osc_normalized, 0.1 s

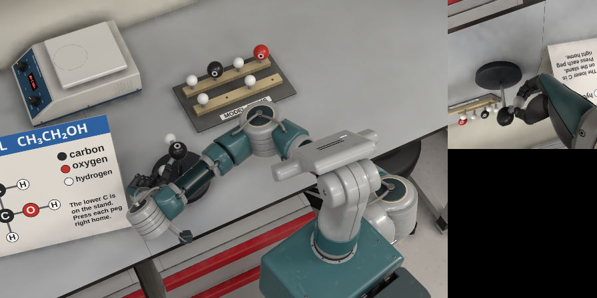R 528 65 113, 57 -82 -12, 40 40 -82, 21, tips 15 26 124, 24 64 126, 7 61 125, -10 43 56, -22 41 51. Camera -275 477 1528, 45 -33 -83, -61 -79 -1

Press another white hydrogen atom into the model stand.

[0.013, -0.024, 0.011, 0.000, 0.000, 0.000, 0.89, 0.000, 0.008, -0.006, 0.000, 0.000, 0.000, 0.000, 0.000, 0.000, 0.000, 0.000, 0.000, 0.000, 0.000, 0.000]
